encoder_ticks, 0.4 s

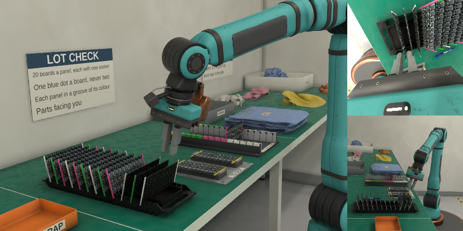R joints -80 -4 110 -13 69 155, 206 549 136, 22 7 -97, 92 31 23, 14. Camera -524 1111 407, 77 -61 -20, -63 -78 -3
1140,1998,3297,1903,2831,3816,14

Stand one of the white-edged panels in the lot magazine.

1120,2022,3287,1893,2814,3840,14
